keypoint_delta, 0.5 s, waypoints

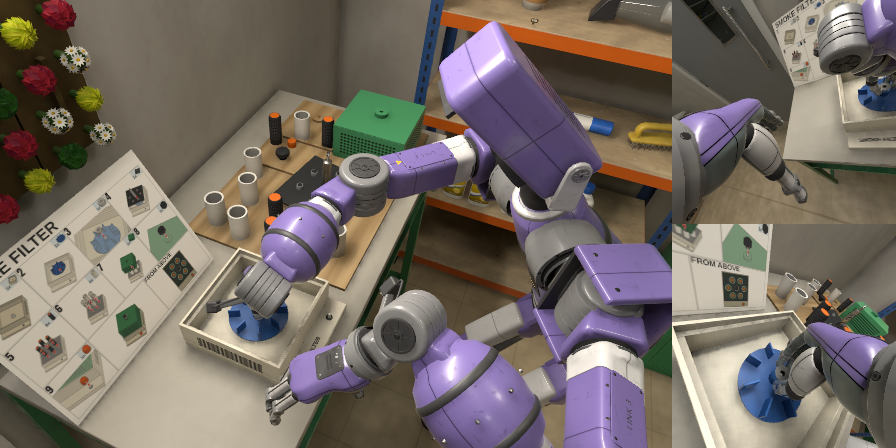R -126 825 565, -2 100 0, -15 0 99, 20, tips 15 29 124, 24 63 125, 6 63 125, -10 43 56. L -3 679 314, 0 100 0, 99 0 12, 96, tips 15 12 123, 21 -106 124, 4 -106 125, -13 -107 122. Base. Camera 882, 3 72 70, 100 -4 0

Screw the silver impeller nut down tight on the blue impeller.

R494493501539500510473501491t500495500i500506500m500506500r500500500 L500500500 B500500500
